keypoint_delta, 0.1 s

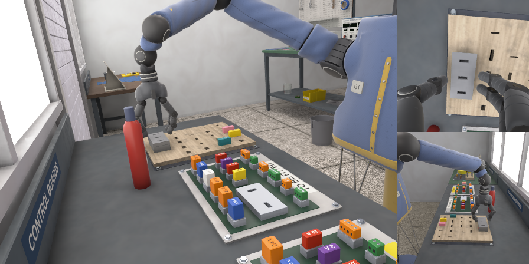R -184 308 1061, 0 100 0, 95 0 31, 65, tips 0 -45 176, 15 43 178, -15 43 178. Base. Camera 1330, -3 30 95, 99 11 0

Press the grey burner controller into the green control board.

R500513501496499498504499500t500500500i500500500m500500500 B500500500
